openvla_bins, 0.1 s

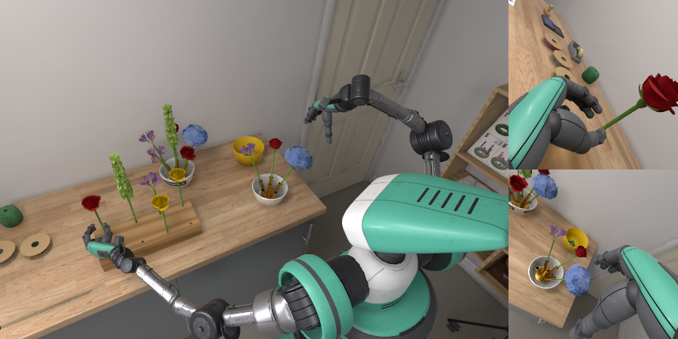R 209 -131 1028, -5 72 69, -47 -63 62, 96, tips 15 -12 123, 21 106 124, 4 106 125, -13 107 122, -28 104 102. L -554 207 1120, -34 -57 74, 94 -21 27, 22, tips 15 -28 125, 24 -65 126, 7 -66 126, -10 -40 66, -21 -39 60. Base. Camera 1091, 5 -72 -69

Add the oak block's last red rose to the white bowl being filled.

128 128 128 128 128 128 255 128 128 128 128 128 128 128 128 128 128 128 128 128 128 128 125 124 133 128 128 128 59 128 128 128 128 128 128 128 128 128 128 128 128 128 128 128 128 128 128
